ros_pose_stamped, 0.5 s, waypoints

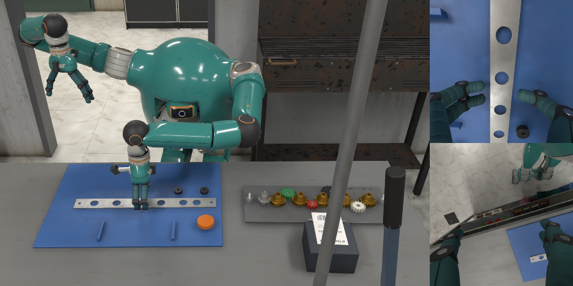R 301 -319 211, 0 0 -100, 0 100 0, 126, tips 0 -75 146, 12 74 147, -12 74 147. L 533 22 23, 1 0 -100, -97 -25 -1, 48, tips 0 33 129, 12 -32 130, -12 -32 131. Base. Camera 1439 471 902, -80 -21 -56, -25 97 0
right_pose: {position: {x: 0.3009, y: -0.3191, z: 0.2107}, orientation: {x: 0.000, y: 1.000, z: -0.001, w: 0.002}}
right_gripper: {position: 0.1261}
right_thumb: {thumb_x: 0.0000, thumb_y: -0.0749, thumb_z: 0.1456}
right_index: {index_x: 0.0115, index_y: 0.0737, index_z: 0.1467}
right_middle: {middle_x: -0.0115, middle_y: 0.0737, middle_z: 0.1467}
left_pose: {position: {x: 0.5331, y: 0.0218, z: 0.0234}, orientation: {x: -0.792, y: 0.611, z: -0.002, w: 0.005}}
left_gripper: {position: 0.0479}
left_thumb: {thumb_x: 0.0000, thumb_y: 0.0331, thumb_z: 0.1294}
left_index: {index_x: 0.0115, index_y: -0.0321, index_z: 0.1304}
left_middle: {middle_x: -0.0115, middle_y: -0.0316, middle_z: 0.1305}
base: {forward: 0.0000, left: 0.0000, turn_left: 0.000}

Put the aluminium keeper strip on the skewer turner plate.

right_index: {index_x: 0.0115, index_y: 0.0736, index_z: 0.1468}
right_middle: {middle_x: -0.0115, middle_y: 0.0736, middle_z: 0.1468}
left_pose: {position: {x: 0.5328, y: 0.0217, z: 0.0033}, orientation: {x: -0.791, y: 0.611, z: -0.003, w: 0.005}}
left_gripper: {position: 0.0482}
left_thumb: {thumb_x: 0.0000, thumb_y: 0.0334, thumb_z: 0.1300}
left_index: {index_x: 0.0115, index_y: -0.0322, index_z: 0.1303}
left_middle: {middle_x: -0.0115, middle_y: -0.0321, middle_z: 0.1297}
